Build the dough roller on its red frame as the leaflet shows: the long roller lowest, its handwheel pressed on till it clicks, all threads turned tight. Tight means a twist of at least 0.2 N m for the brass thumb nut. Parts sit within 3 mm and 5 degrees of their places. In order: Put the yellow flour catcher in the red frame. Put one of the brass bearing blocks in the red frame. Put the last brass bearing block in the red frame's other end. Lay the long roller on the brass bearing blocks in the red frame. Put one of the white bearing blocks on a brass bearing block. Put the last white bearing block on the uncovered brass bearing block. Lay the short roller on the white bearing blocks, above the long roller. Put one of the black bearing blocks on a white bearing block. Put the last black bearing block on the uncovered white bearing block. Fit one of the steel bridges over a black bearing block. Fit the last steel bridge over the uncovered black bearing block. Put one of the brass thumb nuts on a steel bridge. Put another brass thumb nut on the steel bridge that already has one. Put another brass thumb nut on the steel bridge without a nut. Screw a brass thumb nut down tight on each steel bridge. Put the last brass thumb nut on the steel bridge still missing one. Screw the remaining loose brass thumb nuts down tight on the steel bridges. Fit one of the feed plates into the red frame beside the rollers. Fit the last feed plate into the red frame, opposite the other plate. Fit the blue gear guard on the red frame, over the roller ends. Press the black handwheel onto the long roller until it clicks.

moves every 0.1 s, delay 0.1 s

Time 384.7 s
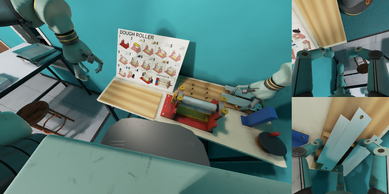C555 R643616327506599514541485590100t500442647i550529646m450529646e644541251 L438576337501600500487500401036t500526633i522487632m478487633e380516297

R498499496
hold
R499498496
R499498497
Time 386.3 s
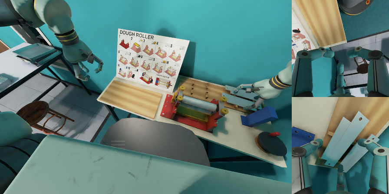C555 R642610325506599514541485590100t500442647i550529646m450529646e645540248 L438576337501600500487500401036t500526633i522487632m478487633e380516297

R499491499
hold
hold
hold
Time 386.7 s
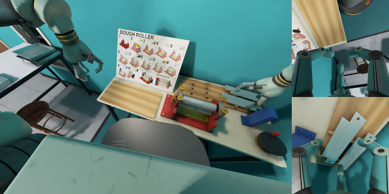C555 R642608325506599514541485590100t500442647i550529646m450529646e645538247 L438576338501600500487500401036t500526633i522487632m478487633e380516297

hold
R498498501500508501500t500496500i504502500m496502500
R496497503500516502500
R492496506500529504500e496495513
R489495508500539505500
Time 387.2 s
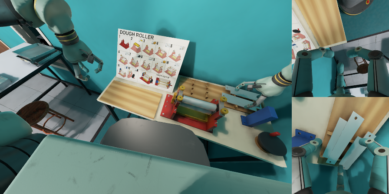C555 R642608326506599513549486586107t500439647i553531646m447531647e645538248 L438576338501600500487500401036t500526633i522487632m478487633e380516297

R487494510501547505500
R487493510501552506500
R486493511501554506500
R486493511501555506500
